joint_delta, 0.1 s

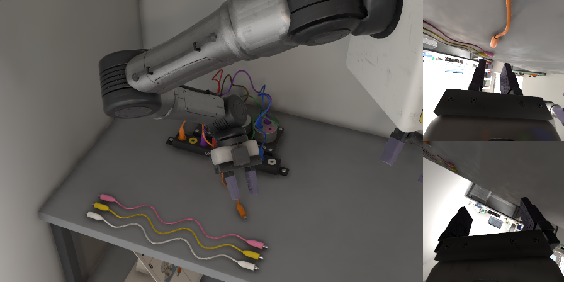R joints -31 5 -15 124 41 -103 33, 126 -67 983, -36 61 -71, -31 -79 -52, 94. L joints 42 42 -98 89 90 -80 48, 235 246 903, -73 -1 -68, 2 -100 0, 31. Torso joints 681. Base. Camera -582 568 1827, 71 -22 -66, -29 -96 0

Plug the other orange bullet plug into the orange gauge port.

L496496500488498503492493 B500500500
